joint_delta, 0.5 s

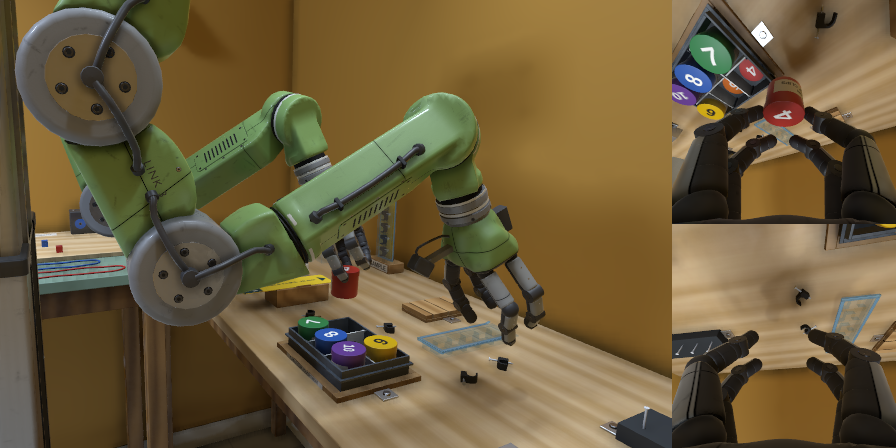R joints 5 -30 41 110 141 117 51, 452 -228 103, 43 -3 -90, 8 100 1, 55, tips 19 -36 147, 18 35 147, -18 35 146, -18 -35 146. L joints -29 -30 37 118 141 122 41, 381 14 117, 35 -26 -90, 60 80 1, 40, tips 18 28 147, 18 -29 147, -18 -16 144, -18 15 144. Torso joints 722. Base. Camera -37 -668 333, 48 86 -19, 88 -48 4

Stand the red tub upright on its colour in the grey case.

R500500499500500498502501t500500500i500500500m500500500r500501500 L402503485494519456546485t500491498i500515496m500502499r500498499 B500500500
